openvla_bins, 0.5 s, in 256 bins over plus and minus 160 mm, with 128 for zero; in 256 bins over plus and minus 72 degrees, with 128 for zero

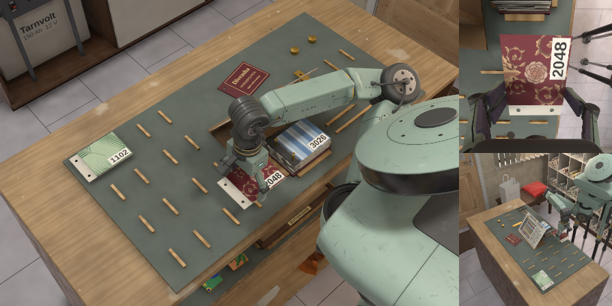R 40 73 1323, 0 60 80, 66 60 -45, 99. Base. Camera 1198, -1 -60 -80

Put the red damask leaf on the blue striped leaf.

183 68 159 128 128 128 191 128 128 128
